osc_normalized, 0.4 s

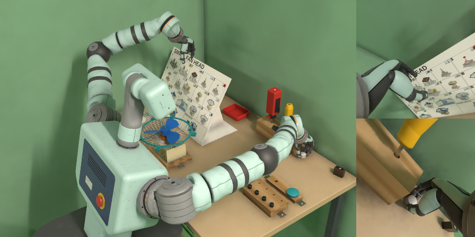R 777 -89 14, 0 0 -100, 100 0 0, 19, tips 13 24 104, 20 56 105, 6 55 105. L 562 377 313, 0 0 -100, -94 -34 0, 28, tips 13 -11 104, 12 -68 105, 5 -37 62. Base. Camera -266 -927 1006, 43 73 -54, 85 -53 -5

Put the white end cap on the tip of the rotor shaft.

[-0.003, 0.006, 0.453, 0.012, -0.003, 0.014, 0.92, 0.000, 0.000, 0.000, 0.000, 0.000, 0.000, 0.000, 0.000, 0.000, 0.000, 0.000, 0.000, 0.000, 0.000, 0.000, 0.29, 0.000, 0.000, 0.000, 0.000, 0.000, 0.000, 0.000, 0.000, 0.000, 0.000, 0.000, 0.000]
